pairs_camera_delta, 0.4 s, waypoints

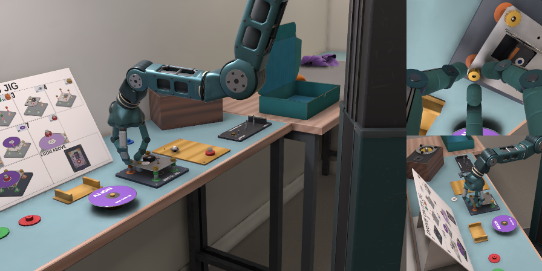R -201 58 1359, 3 94 33, 81 17 -57, 21, tips 0 -18 153, 16 9 152, -17 10 153. Base. Camera 543, -3 -95 -32

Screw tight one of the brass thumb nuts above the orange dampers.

position x=+1 y=+1 z=+0 rotation rx=-0.3 ry=-1.5 rz=-0.5 grip=+1 thumb thumb_x=+0 thumb_y=+0 thumb_z=-1 index index_x=+0 index_y=+0 index_z=+0 middle middle_x=+0 middle_y=+0 middle_z=+0
